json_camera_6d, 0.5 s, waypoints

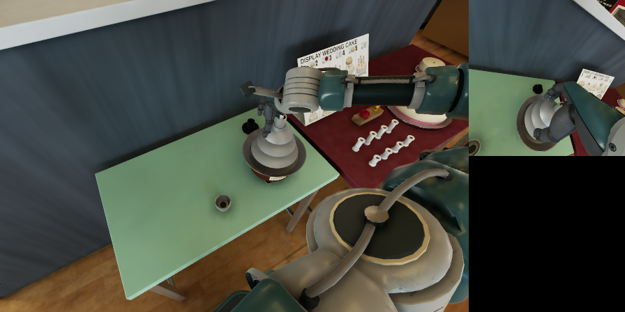R 85 -97 648, -15 58 80, 0 -81 59, 67, tips 15 6 124, 24 88 125, 6 88 125, -10 41 66, -22 39 59. Base. Head -41 54. Camera 784, 0 -59 -81
{"arm": {"position": [0.085, -0.097, 0.648], "rotation": [-0.989, -0.087, -0.122, -0.001, -0.810, 0.587], "gripper": 0.067, "thumb": [0.015, 0.006, 0.124], "index": [0.024, 0.088, 0.125], "middle": [0.006, 0.088, 0.125], "ring": [-0.010, 0.041, 0.066], "little": [-0.022, 0.039, 0.059]}, "base": [0.000, 0.000, 0.000], "head": [-0.714, 0.941]}

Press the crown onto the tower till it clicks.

{"arm": {"position": [-0.018, 0.065, 0.700], "rotation": [-1.000, 0.008, -0.001, -0.007, -0.809, 0.588], "gripper": 0.067, "thumb": [0.015, 0.006, 0.124], "index": [0.024, 0.088, 0.125], "middle": [0.006, 0.088, 0.125], "ring": [-0.010, 0.041, 0.066], "little": [-0.021, 0.039, 0.059]}, "base": [0.000, 0.000, 0.000], "head": [-0.713, 0.941]}
